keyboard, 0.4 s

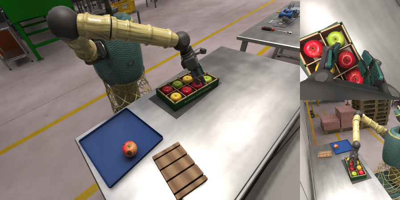R 205 496 691, 43 90 -8, -17 0 -98, 64. Camera 599, -9 67 74, 99 14 0

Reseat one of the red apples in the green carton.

> d1 f16 w1
